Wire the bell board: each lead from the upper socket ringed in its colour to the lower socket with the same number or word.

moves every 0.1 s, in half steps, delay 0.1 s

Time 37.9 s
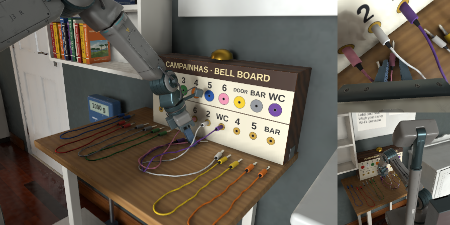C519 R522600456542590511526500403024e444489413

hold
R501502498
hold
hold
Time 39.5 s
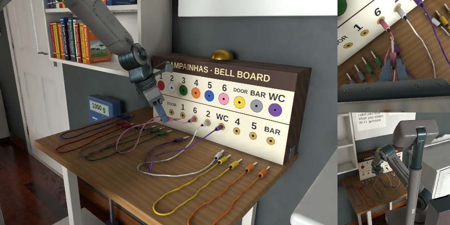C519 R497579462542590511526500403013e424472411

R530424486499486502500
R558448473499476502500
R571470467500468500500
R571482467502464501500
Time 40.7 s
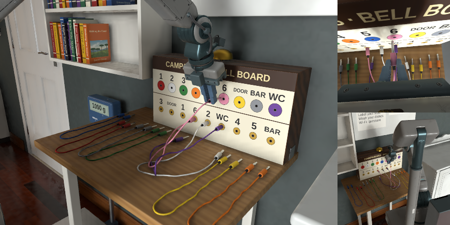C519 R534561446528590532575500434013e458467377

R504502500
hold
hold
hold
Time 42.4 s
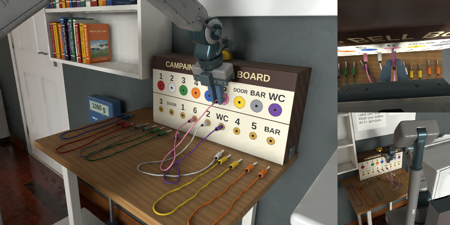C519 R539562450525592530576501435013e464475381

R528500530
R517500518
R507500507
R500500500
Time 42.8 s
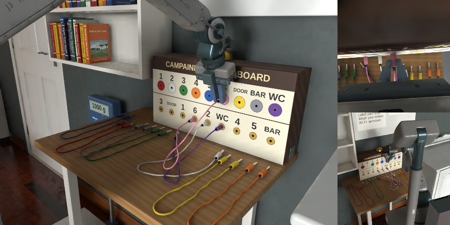C519 R541562452525592530576501435013e464477383

R498500499
hold
hold
R499500502501498498511
hold
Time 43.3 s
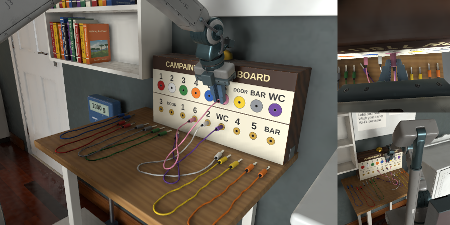C519 R541562452527591532576500435013e464475382

hold
R501500498500500500500
R499496497
R496484495
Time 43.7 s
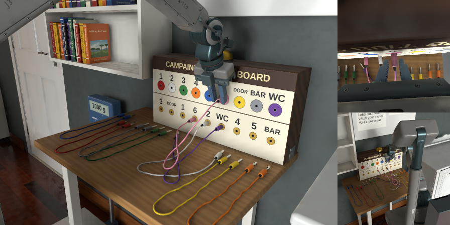C519 R541562452527591532576500435024e463475382

R485470493
R461466498
R436472511
R418492531
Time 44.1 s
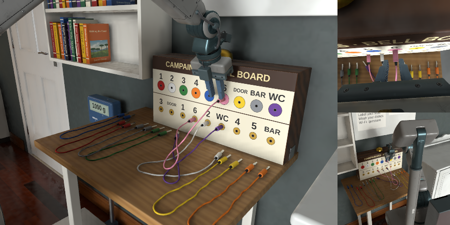C519 R535556452527591532576500435024e457468380

R413514544500498500500
R412526548
R412526548500498500500
R409524549
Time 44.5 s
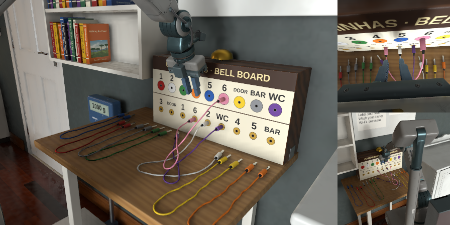C519 R516559461527591532577500436024e448464386

R409522549500498500500
R410524547
R410524547500498500500
R411524550501498498500
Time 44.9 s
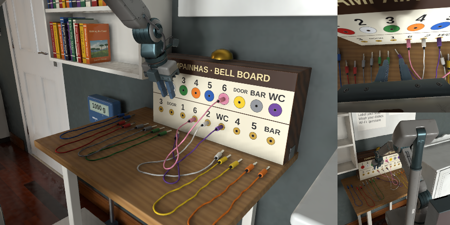C519 R496564472527590533577500437024e437463395

R409524549501496498500
R410524547
R410524547
R410524547500498500500
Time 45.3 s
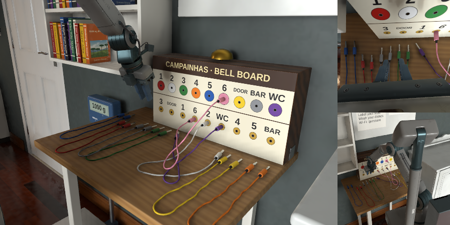C519 R479569481527590534578500438024e429463401

R412524548
R419522545
R424520541
R440516530500498500500
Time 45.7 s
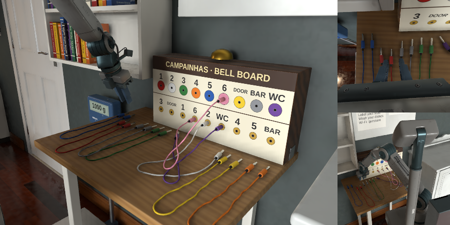C519 R458575493527590534579500439024e414468411

R462510518
R483504508
R496502502
hold
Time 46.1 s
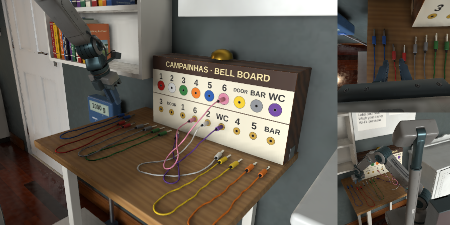C519 R451577496526590534579500439024e410469413

hold
R503516502
R506534506
R508556510
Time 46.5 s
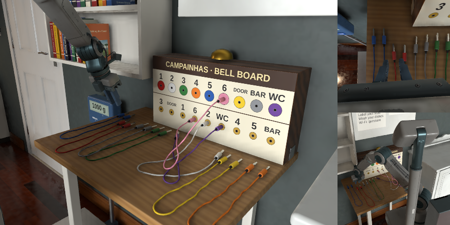C519 R452580497526590534579500439024e411472415

R511570512501502498500
R511574512
R509566513
R506550509502500501500
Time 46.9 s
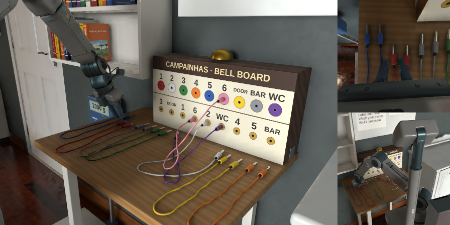C519 R454594500527590534579499439024e412480421

R505534503
R503516502
hold
R500502500
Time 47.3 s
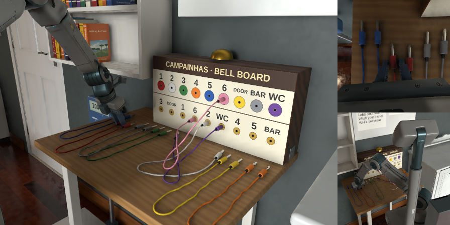C519 R455600501527590535579500439024e413486424

R500502500500500500477
hold
hold
hold
hold
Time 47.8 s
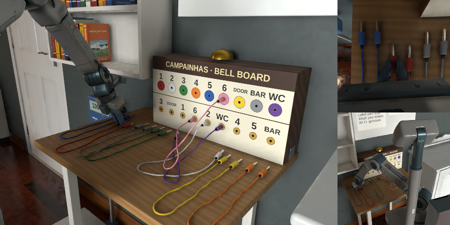C519 R455600501527590535579500439012e413486424

hold
R498484499
R499462497
R505438492
R515426484500502500500
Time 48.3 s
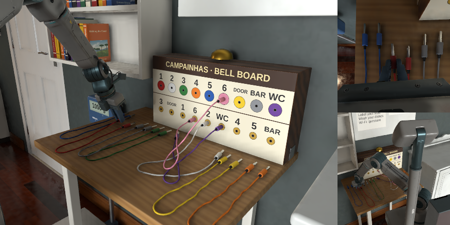C519 R455593500527590535579500439012e413481421

R540428471
R565440458500502500500
R581462448499504502500
R588482445499504502500
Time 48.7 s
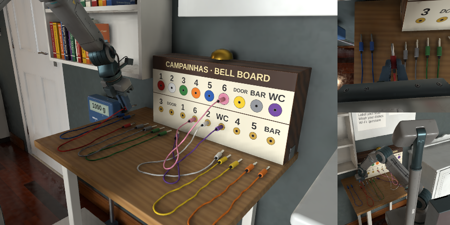C519 R465581493528590534578500437012e418472414

R591496444500504500500
R592500442500504500500
R590502441500504500500
R589506443500504500500
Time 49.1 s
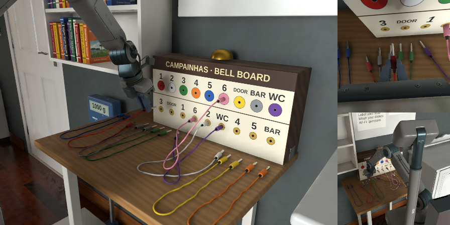C519 R484579480528590533576500435012e431469406

R584516454
R576526470500502500500
R556526493
R534520510
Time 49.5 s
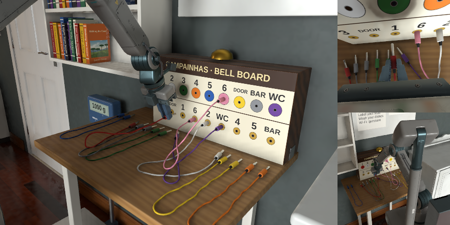C519 R502584472529590532575500433012e444472401

R514510511
hold
R500498500501500498500
hold
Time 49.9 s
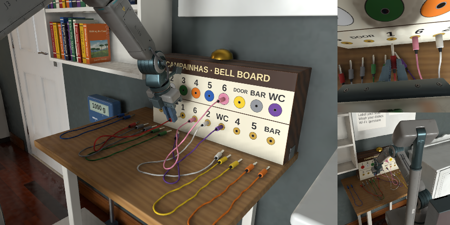C519 R505585474529590533575500433012e447476402

hold
R504500505
R506500509499500502500
R511502512
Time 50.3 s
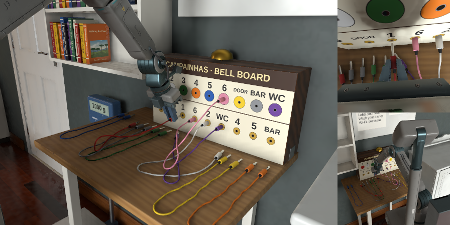C519 R506585475529590533575500433012e448477402

R515502514
R515500517
R516500520
R518500521
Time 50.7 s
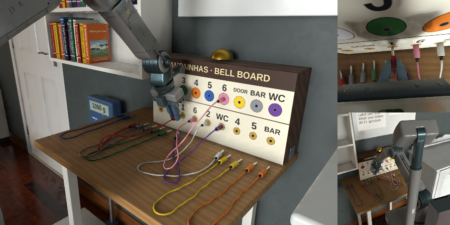C519 R508586477529590532575500433012e449480403

R523498524
R523500527
R527498529
R523500524
